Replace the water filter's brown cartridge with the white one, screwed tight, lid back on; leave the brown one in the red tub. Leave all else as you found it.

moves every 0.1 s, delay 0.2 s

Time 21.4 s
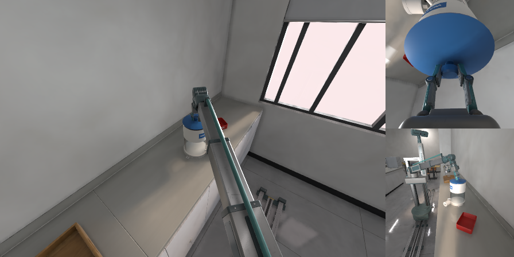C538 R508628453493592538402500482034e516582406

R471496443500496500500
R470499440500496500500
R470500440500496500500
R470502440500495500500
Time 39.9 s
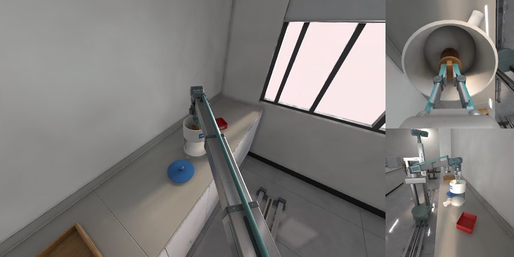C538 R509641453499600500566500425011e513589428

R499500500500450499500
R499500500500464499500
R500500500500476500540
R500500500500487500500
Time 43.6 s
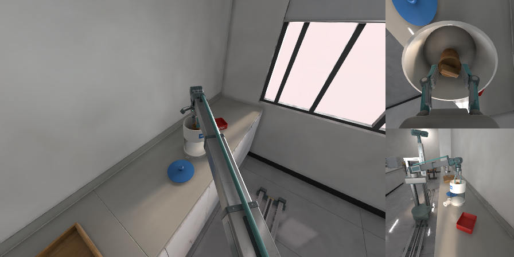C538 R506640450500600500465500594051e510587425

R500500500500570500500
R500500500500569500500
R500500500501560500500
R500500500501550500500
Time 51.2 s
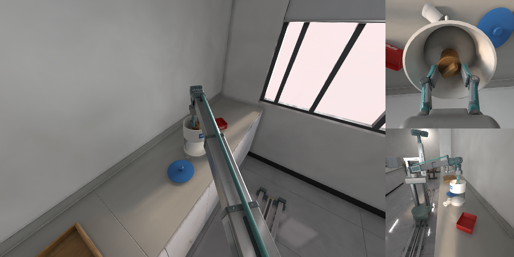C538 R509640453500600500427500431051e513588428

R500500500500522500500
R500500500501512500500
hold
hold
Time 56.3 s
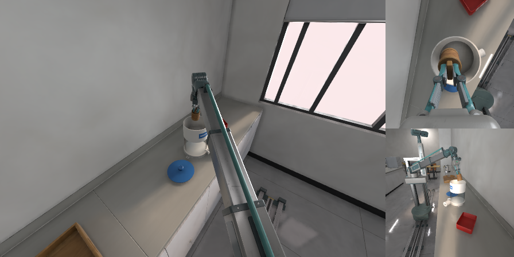C538 R509614454495594533595515473011e515567413

hold
hold
hold
hold
B506500500
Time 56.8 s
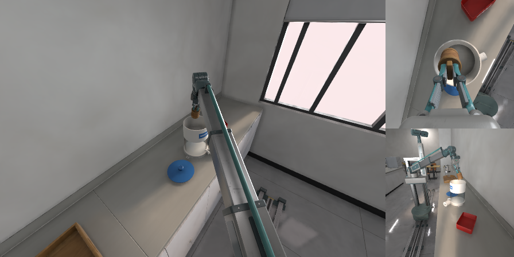C538 R509611454493592538595518473011e516566408

B517500500
B529500500
B540500500
R501500501 B549500500
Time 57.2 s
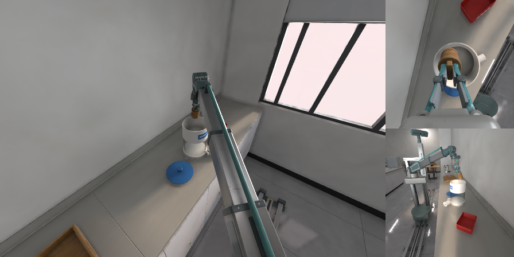C537 R510611455494592538595517473011e517566409

B557500500
B561500500
B564500500
B564500500
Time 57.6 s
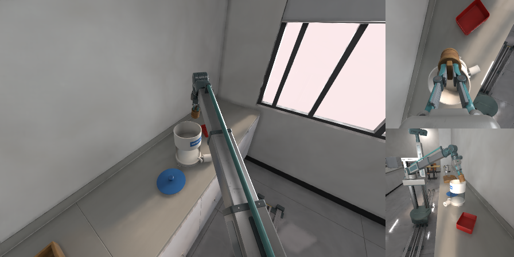C538 R508615454493592538595518475011e514570406

B562500500
B557499500
R499499499501500500500 B551499500
B542501500
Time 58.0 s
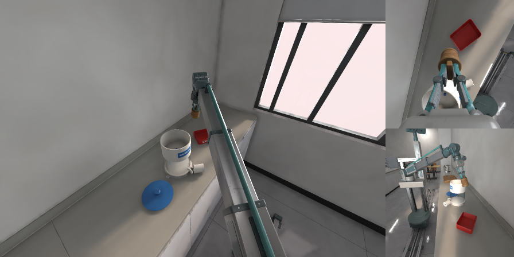C538 R508614455493592538595518475011e515569407

B532501500
B521499500
B510499500
hold
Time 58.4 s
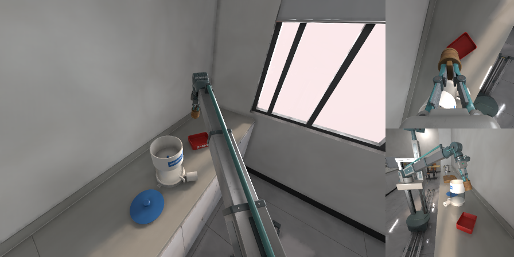C538 R504614452493592538595518474011e511569405

hold
hold
hold
hold
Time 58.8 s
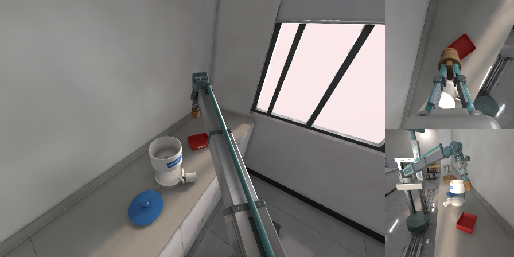C538 R504613452493592538595518475011e512569406

R500500500
hold
hold
hold
hold
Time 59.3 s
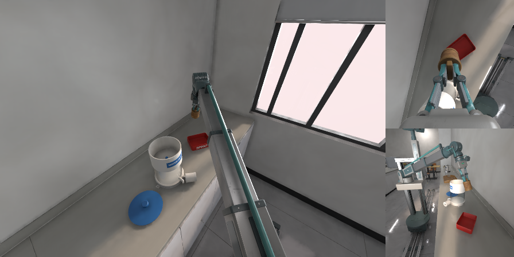C538 R503614452493592538595518475011e512569406

R501506502499502500500
R502514504497504500500
R504528509495509501500
R506541514492513501500
R508553518490516502500
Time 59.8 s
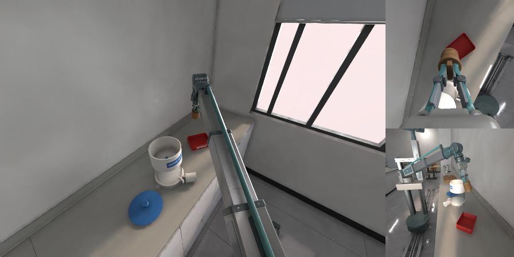C538 R504617453494593537594517471011e512570407

R509560520489518502500
R509563520488519502500
R509564520488520501500
R508564520488519501500
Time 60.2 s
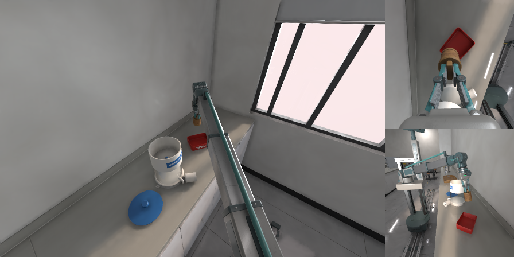C538 R507635459498597526586515452011e512583418

R508565518488519502500
R506565514489518502500
R505565509490517502500
R502560505491514501500
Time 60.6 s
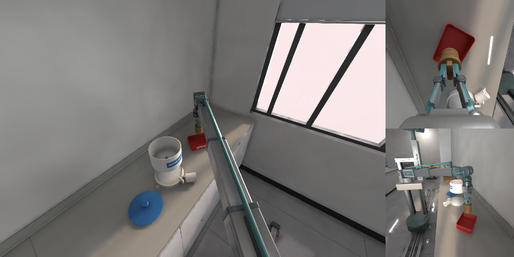C538 R509657465501599512573508432011e512601432

R501552502493511501500
R500539500
R500528499498503500500
R500520499
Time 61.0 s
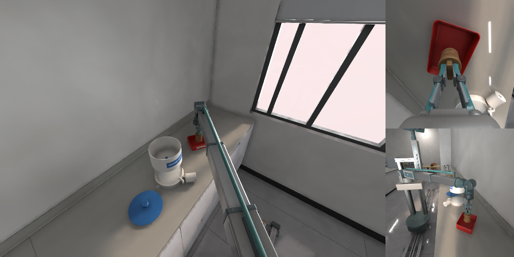C538 R510678467500600501561501420011e513620441

R500516500500501500523
R500510500
hold
hold
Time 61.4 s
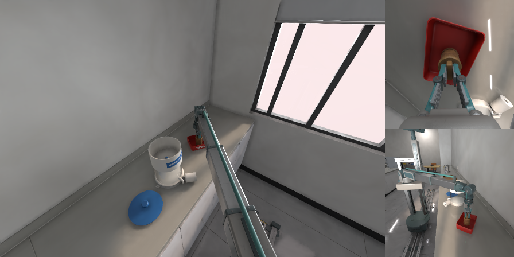C538 R510685467500600500559500419014e514627442

hold
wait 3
R500495500
R500488499500500500503
R499477494
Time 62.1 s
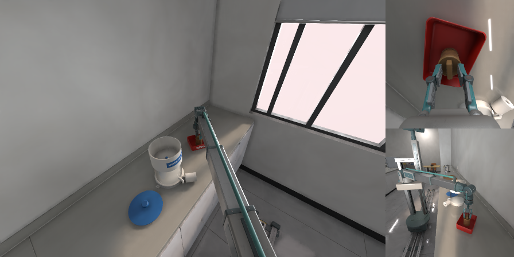C538 R510686467500600500559500419034e514629442

R498471486502502501508
R496477469504504503500
R494489453506507505506
R493500442507508506500
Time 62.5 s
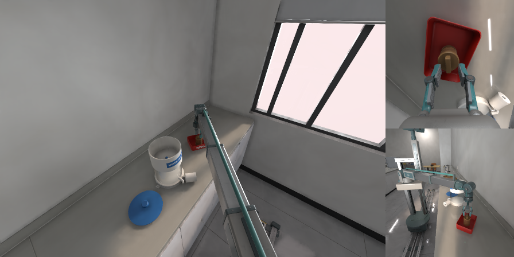C538 R510680465500600501558501419042e513623440

R492504439507509506507
R492506438507509506500
R492506438506509506507
R492506438505509506500
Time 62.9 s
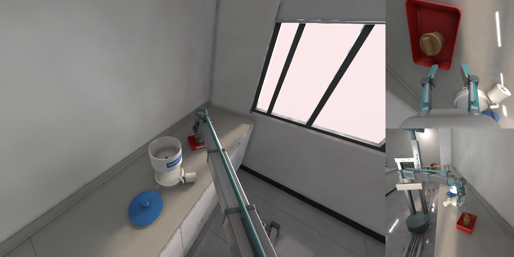C538 R508677448494599509551511414054e515621418

R491506438504509506507
R491506438503509507500
R492506438503509507505
R493506439503509507500
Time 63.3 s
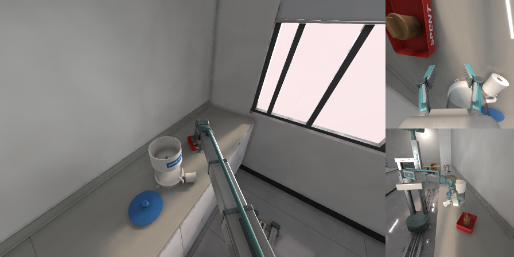C538 R505679426489598516540520410066e516624392

R492506438503509507500
R492506438502508507500
R492506438502508507500
R493505443501507507500
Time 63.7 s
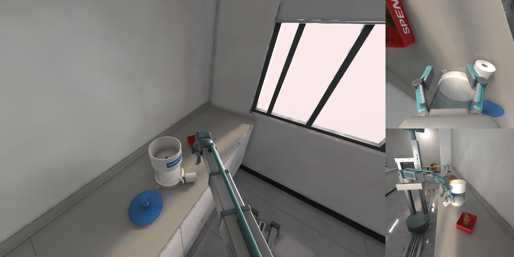C538 R502682405483596522528526408071e517627368

R494505449501507506503
R495503462501505505500
R496502474501504503500
R498501487
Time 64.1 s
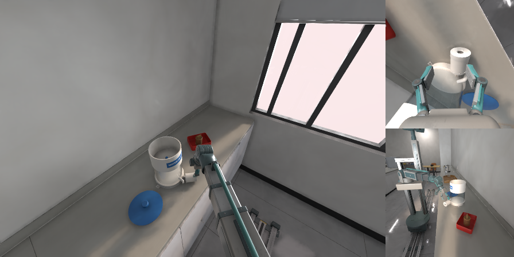C538 R500683385477594526517530406071e518629346

R499501494
hold
hold
hold
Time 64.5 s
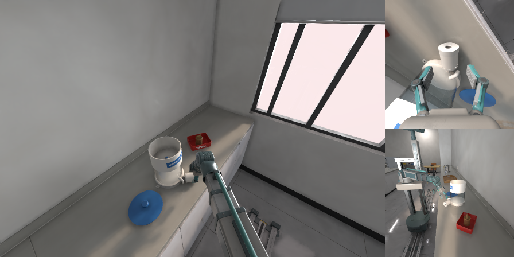C538 R499684378476593527513531406074e518630338

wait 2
R499505502
R497511504
R494520507
R492526509500499500500
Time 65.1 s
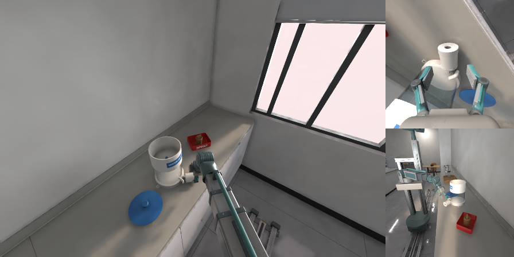C538 R499685378476593527513531406074e518631338

R492530510
R492530510
R493526508
R495520506
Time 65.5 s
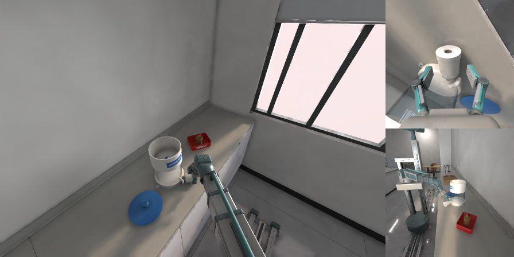C538 R496694381476593527514531406074e516637341

R497511503
hold
hold
R500500500500500500474
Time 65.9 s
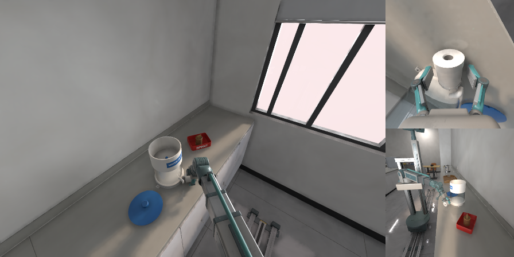C538 R494700383476593527514531406074e515644343

hold
hold
hold
hold
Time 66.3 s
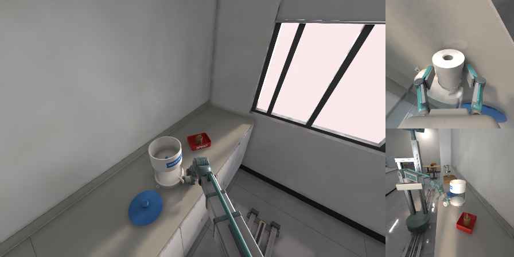C538 R494700383476593527514531406061e514644343

hold
hold
R500500500500500500493
R500500500500500500504
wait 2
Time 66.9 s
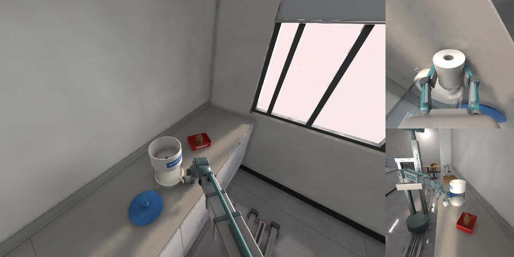C538 R494700383476593527514531406052e514644343

hold
hold
R505497501500498500500
R511494502500496500500
R517492503500491500500
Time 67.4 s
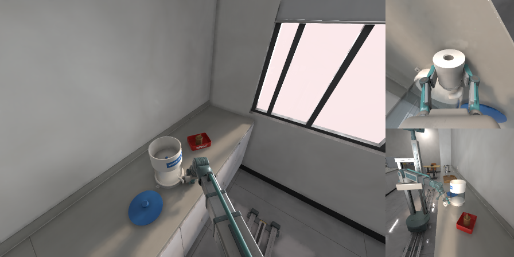C538 R494700383476593527514531406052e514644343

R519492505499486500500
R517494506500481500500
R513496507500478500500
R511498507500477500500
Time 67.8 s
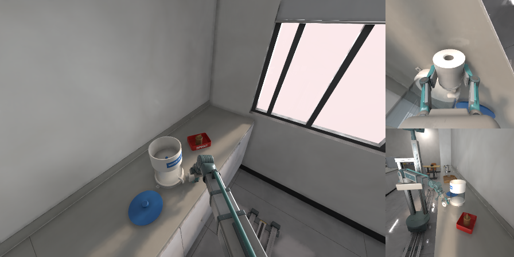C538 R500698384472593523525531408052e519642346

R510499507500477500500
R510500507500477500500
R510500507500477500500
R510500507499477500500
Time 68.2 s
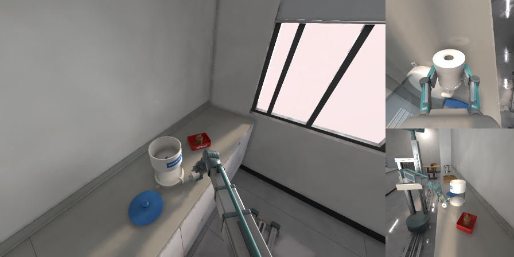C538 R504697387467593515549531418052e526641352

R510500507499477500500
R510500507500477500500
R510500508500477500500
R510500507500477500500
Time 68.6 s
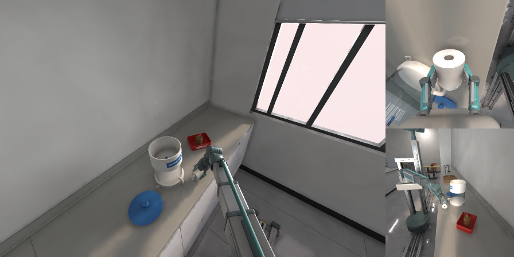C538 R507697389464593505569531435052e530642360

R509500507500478500500
R508501505500482500500
R506503504500486500500
R504507502
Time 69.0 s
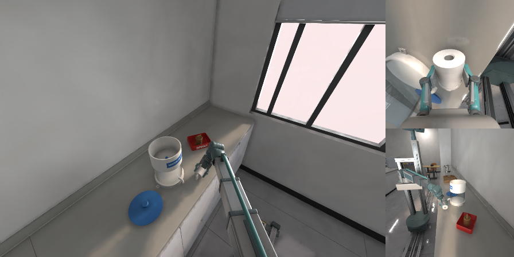C538 R510697392464593496584531456052e533642368

R502510501500496500521
R501508500
hold
hold
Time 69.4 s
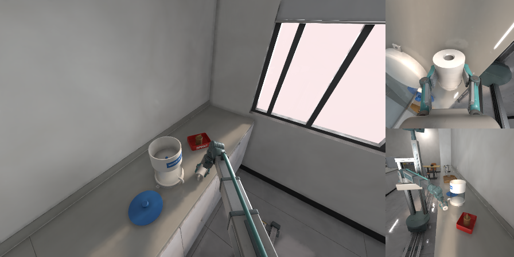C538 R512700392464593492588531464053e534644372

hold
hold
hold
hold
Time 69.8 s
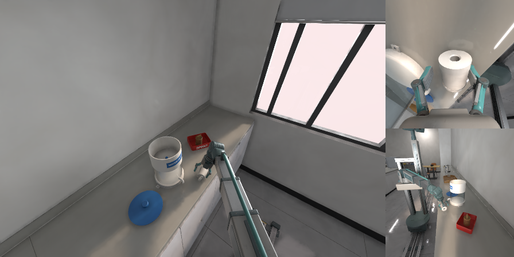C538 R512700392464593492588531464074e534645372

R502495501
R505488501
R510477500502500499500
R513469498504500497500
R508475493509501494500
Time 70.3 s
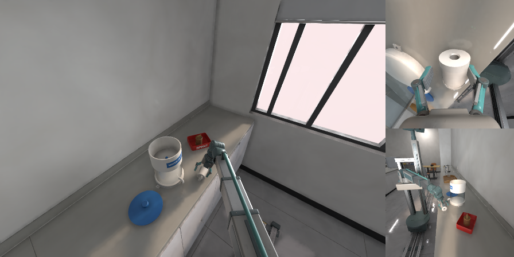C538 R513698393464593492588531464074e535643372

R501486489513503490500
R495496486516504488500
R493499485518504487500
R494499485519503488500
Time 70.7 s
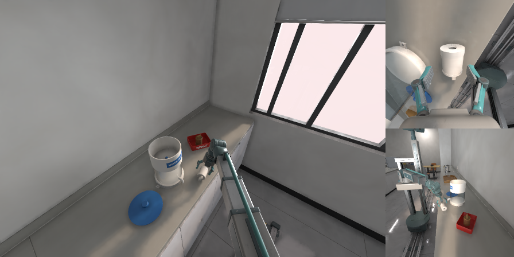C538 R515691390472596503590527466073e534635365

R493499485519503488497
R493499485518503488500
R493500485518503487495
R493501485518503487500
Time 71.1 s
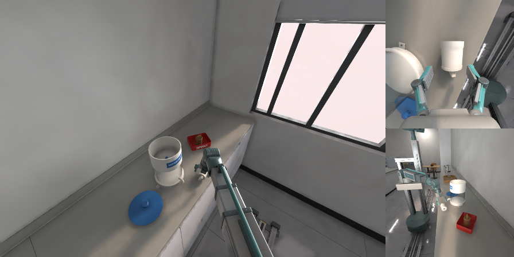C538 R513690385487596525592521467072e526634348

R493501484519503487497
R493500484519504488500
R493500484519503488495
R492501484518503488500
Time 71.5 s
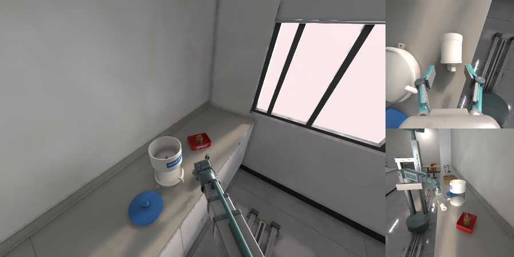C538 R510691380503589546594514468065e517637332

R492501484518503488495
R492502484518503487500
R493501484518503487496
R493501486517503488500
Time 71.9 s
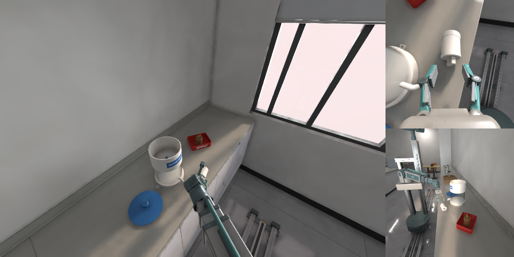C538 R508691374517575563594507466056e509643317

R494501487516503490500
R495500490512502493500
R496500493508501495500
R498500497505501497500
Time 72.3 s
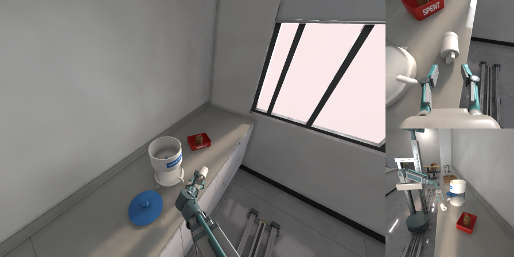C538 R506692369529558576593501463052e502651306

hold
hold
hold
hold
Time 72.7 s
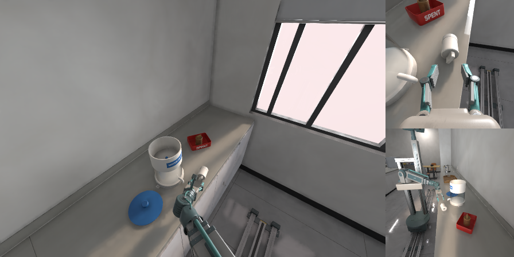C538 R505692368532552579593500463052e499655302

R501502501501500502496
R503505504503500503490
R506510509507501506500
R508514513511501509493
R509517518511501510500
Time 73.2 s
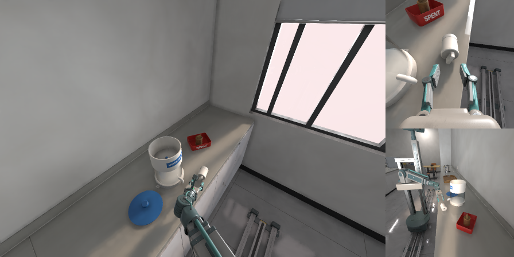C538 R505693369531551580593503462041e500655302

R510518521510500508500
R509516521506500505500
R506511518
R504506512
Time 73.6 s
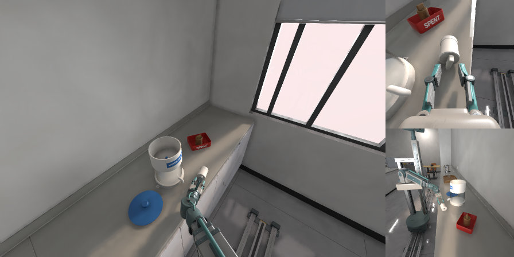C538 R509698375527544586591517463038e504663305

hold
hold
R500500500500500500462
hold
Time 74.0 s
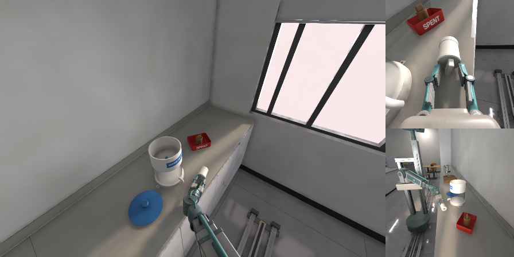C538 R510701379526543586591519463038e505667309

hold
hold
hold
hold
hold
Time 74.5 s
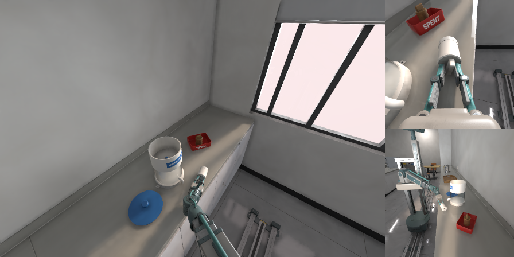C538 R510701379526543586591519463015e505667309

hold
hold
hold
R500495500500501502500
R500488500500503504500
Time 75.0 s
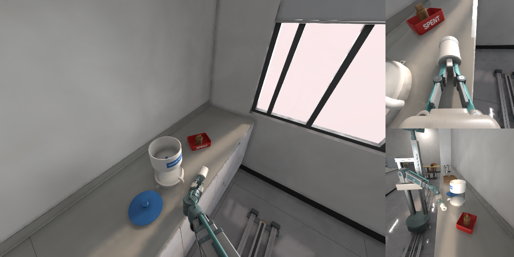C538 R510701379526543586591519463011e505667309

R500475500499507507500
R500466499499510511500
R500459499498512514500
R500457499499514516500
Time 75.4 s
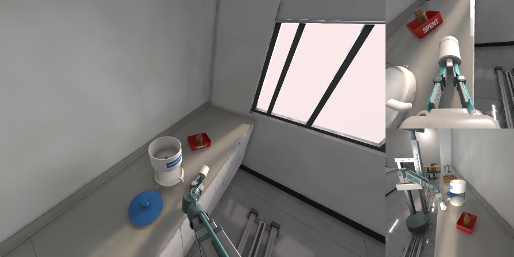C538 R510695379528545585588524458011e505663309

R500456499498514516500
R500456499498515517500
R501456500498515517500
R501456500499515517500
